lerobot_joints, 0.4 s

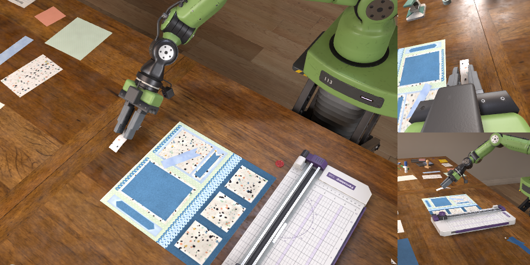R joints 58 76 15 67 -27 6 -47, 538 -365 53, 77 1 -64, 0 -100 -1, 22. Torso joints 196. Camera 984 236 957, -48 -39 -79, -61 79 -2
{"j1.pos": 57.7, "j2.pos": 75.6, "j3.pos": 14.8, "j4.pos": 67.5, "j5.pos": -26.9, "j6.pos": 6.4, "j7.pos": -47.1, "grip.pos": 24, "t1.pos": 195.8}

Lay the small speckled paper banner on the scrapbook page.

{"j1.pos": 55.8, "j2.pos": 68.0, "j3.pos": 14.9, "j4.pos": 84.4, "j5.pos": -24.8, "j6.pos": -3.7, "j7.pos": -48.6, "grip.pos": 24, "t1.pos": 196.0}
